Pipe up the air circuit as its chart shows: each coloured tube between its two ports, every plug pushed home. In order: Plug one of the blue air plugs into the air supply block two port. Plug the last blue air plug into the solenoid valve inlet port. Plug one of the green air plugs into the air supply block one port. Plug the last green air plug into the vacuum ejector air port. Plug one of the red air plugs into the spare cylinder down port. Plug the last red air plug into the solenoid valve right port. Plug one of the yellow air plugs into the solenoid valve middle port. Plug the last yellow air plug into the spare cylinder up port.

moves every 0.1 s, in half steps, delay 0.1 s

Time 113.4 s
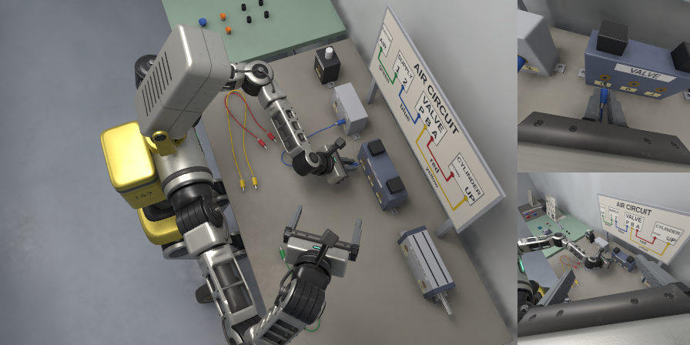C566 R526721323529546584596492472110e486762265 L561828399573564525532500405013e487778447

L500500500
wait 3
L505500503
L509500507e504486499
L511500506e506480497
L513500506e504484497
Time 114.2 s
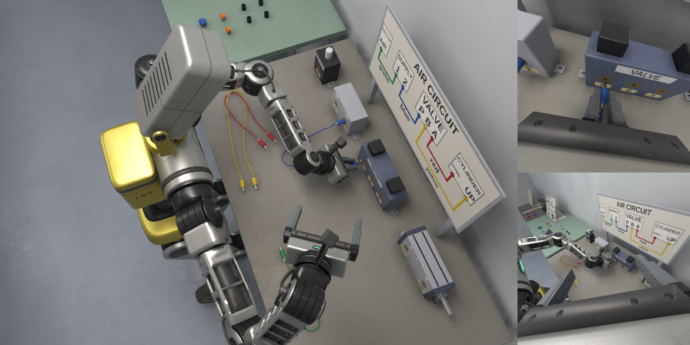C566 R526721323529546584596492472110e486762265 L563828400573564525532500405013e487776447

L513500504
L511500504
hold
hold
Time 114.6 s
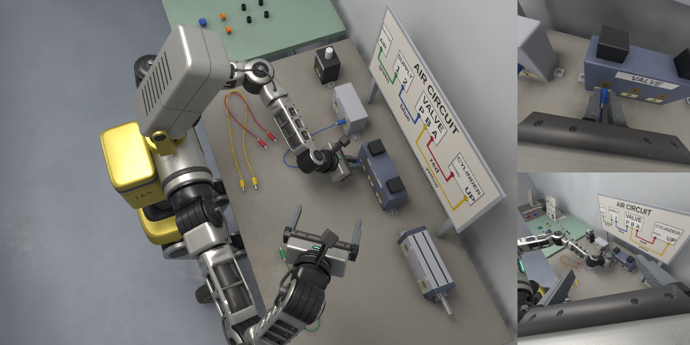C566 R526721323529546584596492472110e486762265 L565828401573564525532500405013e488775446

L504500501
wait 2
L511500504
L517500506
L519500505
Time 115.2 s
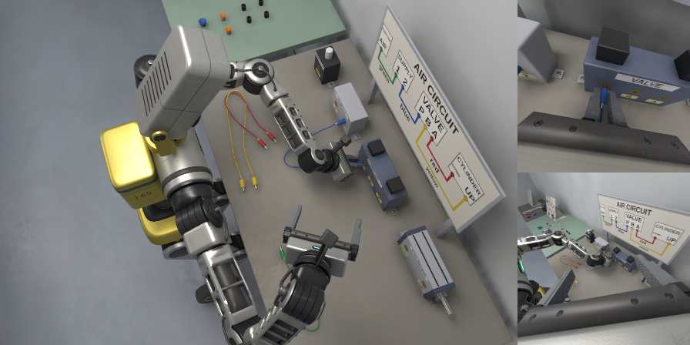C566 R526721323529546584596492472110e486762265 L566828401572564525532500405013e488775446

L519500507
L524502509
L526502510
L519500507
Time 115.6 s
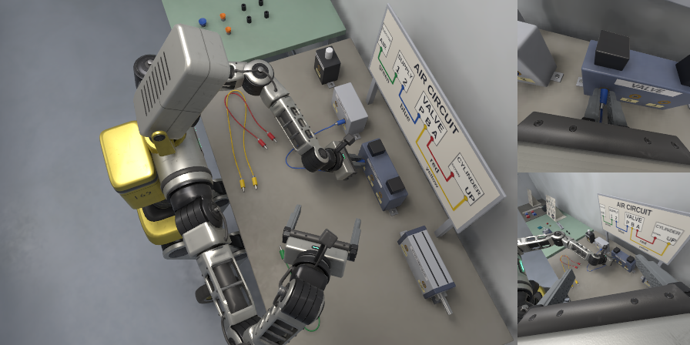C566 R526721323529546584596491472110e486762265 L567828402572565525533500405013e488774445

L517500506
L509500503
L500500500
L498500500
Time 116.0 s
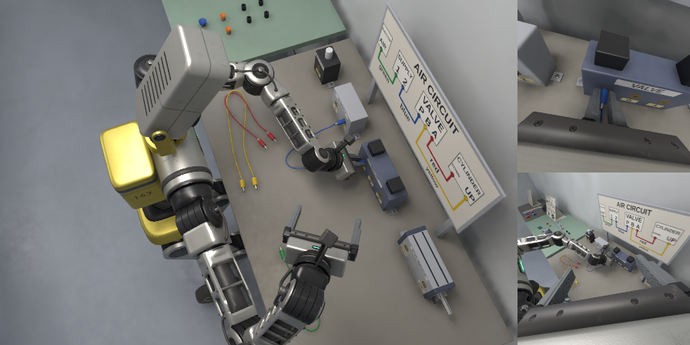C566 R526721323529546584596492472110e486762265 L567828402572565525532500405013e488775445

hold
L498500500
hold
hold
L498500498500500500516
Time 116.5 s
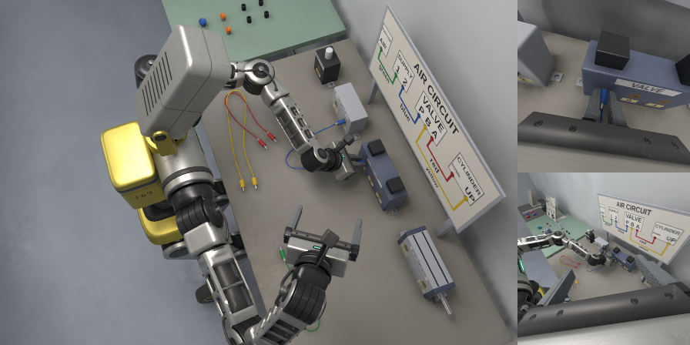C566 R526721323529546584596492472110e486762265 L567828402573564525532500405013e488775446

hold
hold
L500500500
R498514500500498500495 L494488499
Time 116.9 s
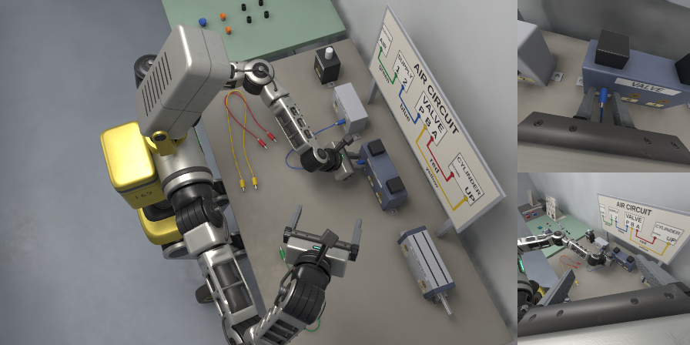C566 R526721323529546584596492472110e486762265 L567828401573564525532500405029e488775446

R494538503498494500500 L485468494
R488564504496490503490 L469450493
R484586504494486503500 L448440494
R483600507492482503490e506588527 L440448521
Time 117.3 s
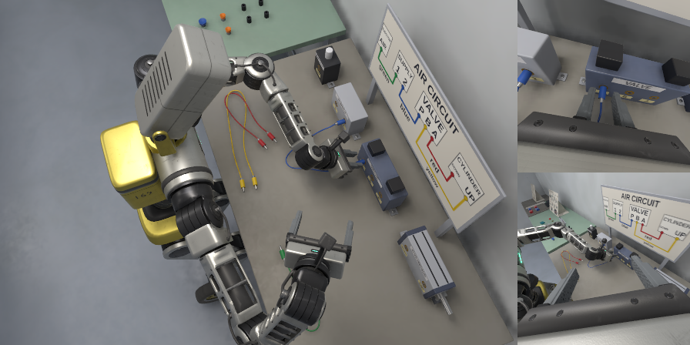C566 R524734323522549585597492479095e490776270 L560818400573564524532500405029e488770450

R483606507492482503500e478580517 L446470561
R483608507492482503490e457572509 L453488590
R483608505492482503500e444562502 L454494600
R481608505492482503490e433550498 L456494600
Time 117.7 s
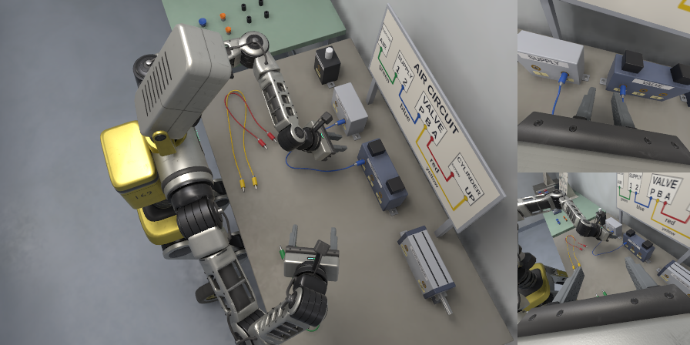C566 R520758325510553584600493493075e482793272 L549813416573564524532500405029e482766469

R481606505492482503500e426538495 L456494600
R482606503492482503489e426524493 L456494600
R482608503492482503500e426510489 L456494598
R483608505492482503490e429494484 L456494598
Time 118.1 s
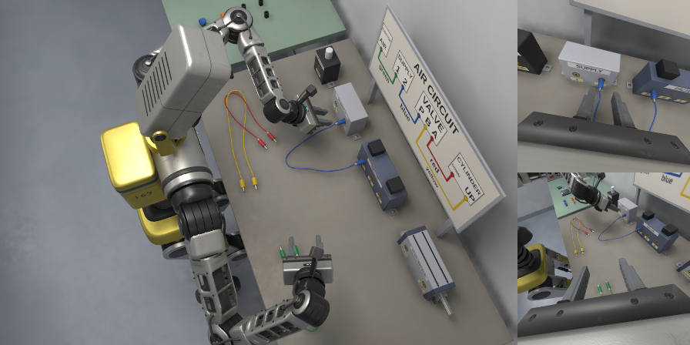C566 R516782326497557582600496506054e465799271 L539812438573564524532500405029e469764489

R483608505492482501500e441488487 L456494598
R482606503492482501491e454494493 L456494598
R482606503492482503500e470504501 L456492596
R481600505492484503495e477512508 L456492596
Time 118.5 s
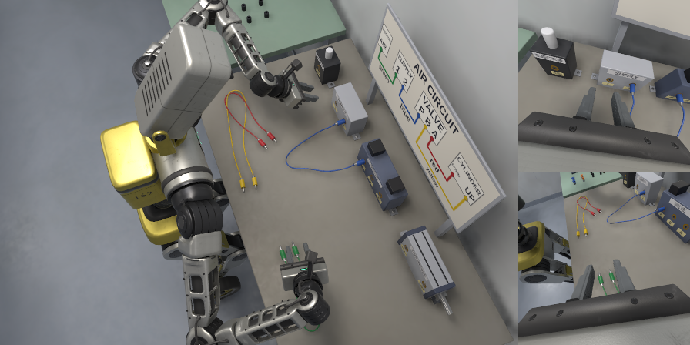C566 R512806327485561577598498521035e455798269 L529810459573564524532500405029e448761504

R479592505494488501500e477514510 L458494595
R477580506496490501500 L461494587
R477566508496492501500 L467494574
R481548507 L474496558
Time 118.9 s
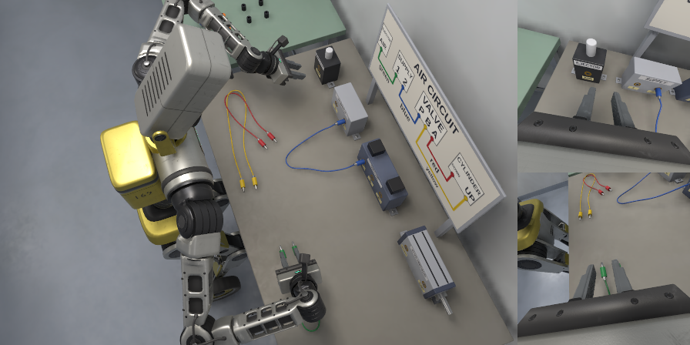C566 R507823328478564574596500529030e450801271 L520809478573564524532500405029e426760510

R487532506498498500500 L481498545
R492520503 L486498528
L496498513
L500500502
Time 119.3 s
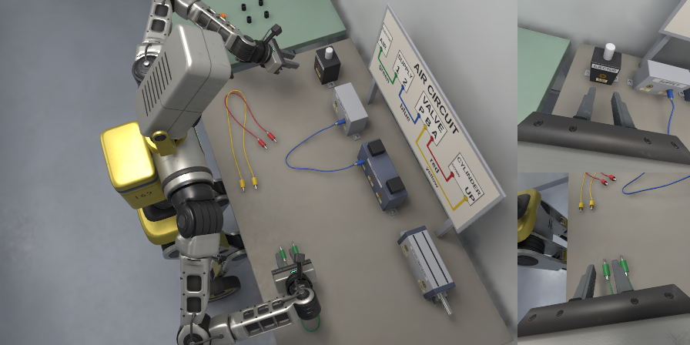C566 R505828329477564573596500530030e448802272 L517808485573564524532500405029e419760511

hold
hold
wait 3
R500500500491500497500
R500500500483500494500
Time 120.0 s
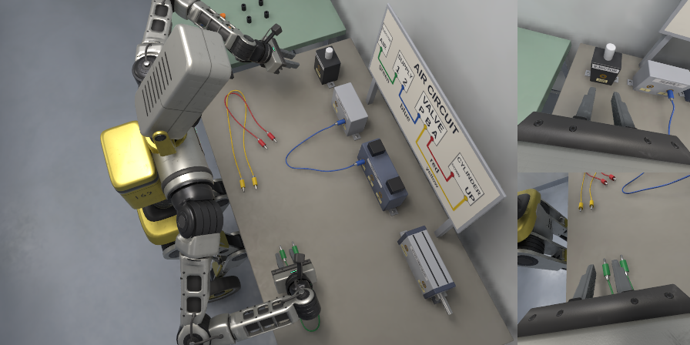C566 R505828329477565573596500530030e448802272 L517808485573564525532500405029e419760511

R500500500479500493500
R500500500476500491500
R500500500477500493500
R500500500481500495500
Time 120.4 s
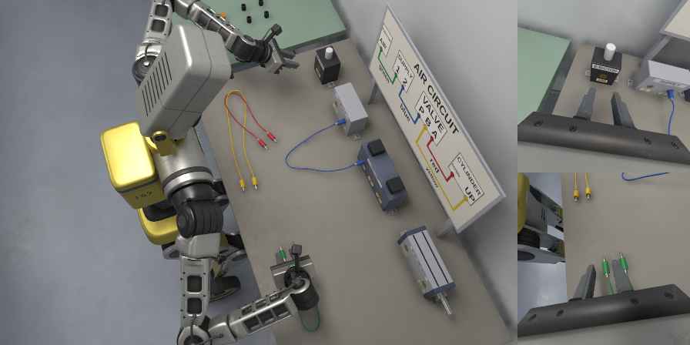C566 R505828329481577561596500530030e450799270 L517808485573564525532500405029e419760511

R500502500487500496500
R500502500491500497500
R500500500496500499500
hold
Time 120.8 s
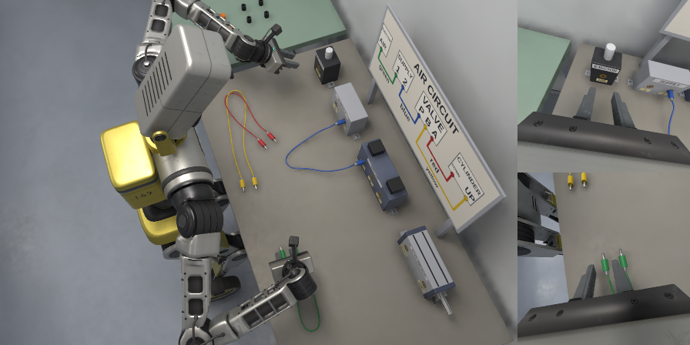C566 R505829329483583553595500530030e451797269 L517808485573564525532500405029e419760511

hold
hold
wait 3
R499516504
R497534507
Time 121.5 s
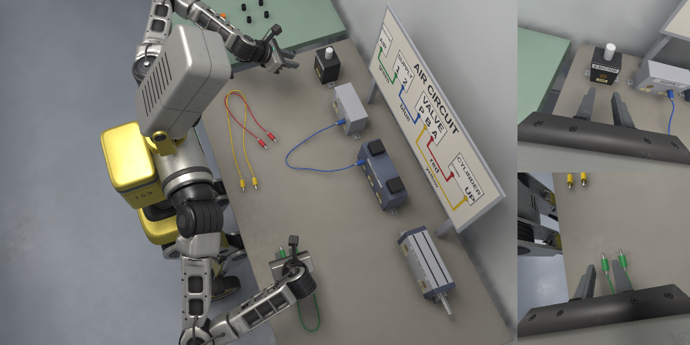C566 R505830329483583553596500530030e450798269 L517808485573564525532500405029e419760511

R497540509
R497536507
R499526504
R498518502
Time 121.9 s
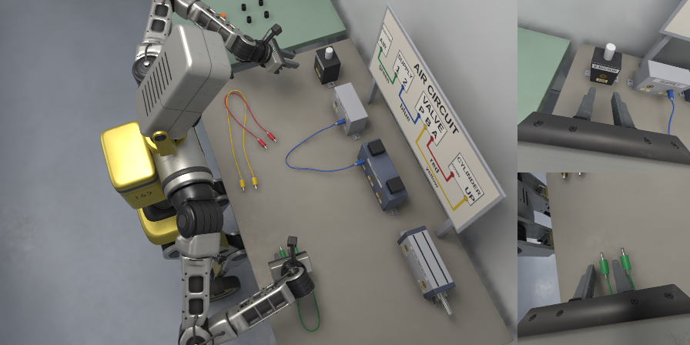C566 R505837331483583553596500530030e449799270 L517808485573564525532500405029e419760511

R500510502
hold
hold
R500498500500500500470
hold
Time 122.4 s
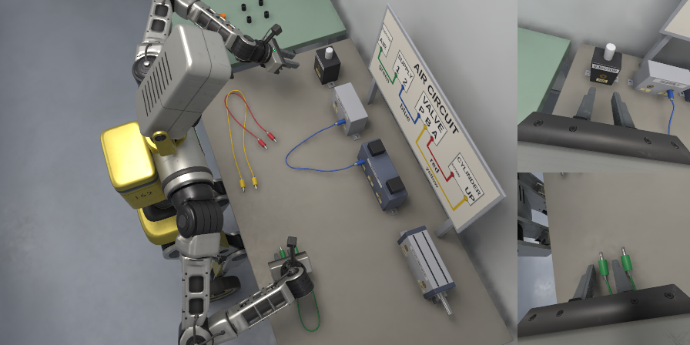C566 R505839331484583553596500530030e449799270 L517808485573564525532500405029e419760511

R500500500
hold
hold
hold
R500476502500504500500
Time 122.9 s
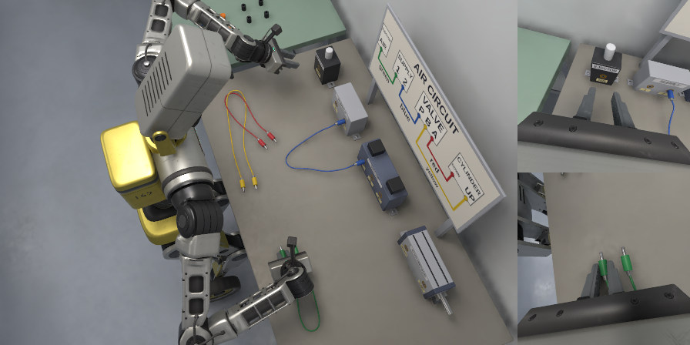C566 R505839331483583553596500530014e449799270 L517808485573564525532500405029e419760511

R501452510498508502500
R504438530499514504500
R509432549499522506500
R512440569501528508500
